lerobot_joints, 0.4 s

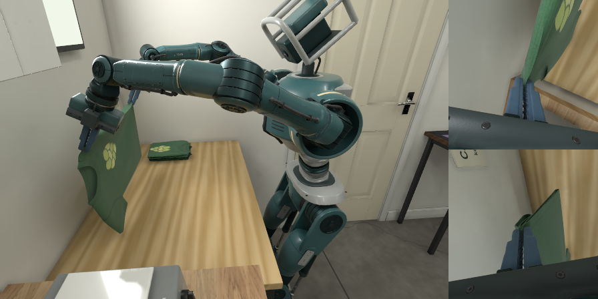R joints 122 25 -122 60 -71 65 -59, 675 -224 1197, 48 0 -88, -88 1 -48, 4. L joints 121 26 -120 61 -73 65 -57, 675 216 1199, 50 -1 -87, -87 -2 -50, 4. Torso joints 448. Base. Camera 360 803 1458, -6 -90 -44, -100 7 -2
{"right_j1.pos": 122.0, "right_j2.pos": 25.1, "right_j3.pos": -122.5, "right_j4.pos": 60.4, "right_j5.pos": -70.9, "right_j6.pos": 65.0, "right_j7.pos": -59.3, "right_grip.pos": 4, "left_j1.pos": 121.2, "left_j2.pos": 25.6, "left_j3.pos": -119.9, "left_j4.pos": 61.4, "left_j5.pos": -73.2, "left_j6.pos": 65.0, "left_j7.pos": -57.3, "left_grip.pos": 3, "t1.pos": 448.1, "forward.pos": 0.0, "left.pos": 0.0, "turn_left.pos": 0.0}

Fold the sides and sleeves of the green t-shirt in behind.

{"right_j1.pos": 122.3, "right_j2.pos": 25.2, "right_j3.pos": -122.5, "right_j4.pos": 60.7, "right_j5.pos": -71.5, "right_j6.pos": 64.4, "right_j7.pos": -58.9, "right_grip.pos": 0, "left_j1.pos": 121.5, "left_j2.pos": 25.7, "left_j3.pos": -119.8, "left_j4.pos": 61.6, "left_j5.pos": -73.6, "left_j6.pos": 64.6, "left_j7.pos": -57.1, "left_grip.pos": 1, "t1.pos": 448.1, "forward.pos": -0.1, "left.pos": 0.0, "turn_left.pos": 0.0}
